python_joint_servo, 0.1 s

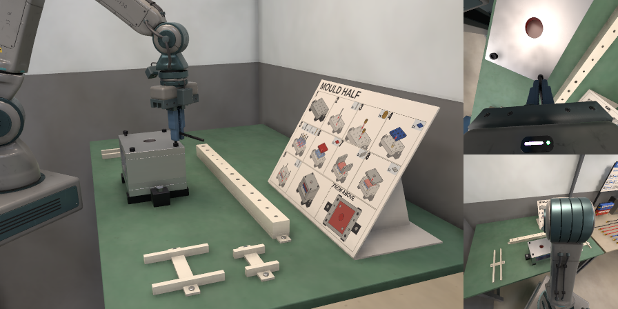R joints 37 15 -25 115 8 52 33, 278 -362 1008, 0 0 -100, 99 -16 0, 5. Torso joints 509. Base. Camera -532 -1006 1263, 82 50 -29, 51 -86 -3
arm.servo_j([0.640, 0.255, -0.445, 2.011, 0.138, 0.901, 0.573])
arm.gripper.move(0.005)
torso.move(0.509)
base.move(0.000, 0.000, 0.000)

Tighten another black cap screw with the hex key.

arm.servo_j([0.621, 0.254, -0.468, 2.016, 0.145, 0.900, 0.688])
arm.gripper.move(0.000)
